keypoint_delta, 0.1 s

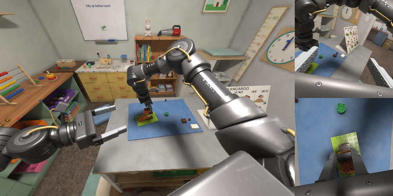R 17 496 500, 29 95 10, 33 0 -94, 31. L -109 279 226, 85 13 51, 52 -7 -85, 110. Base. Camera 1412, 0 64 77, 100 0 0

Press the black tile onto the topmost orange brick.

R500505500504500489496500511 L500500500 B500500500
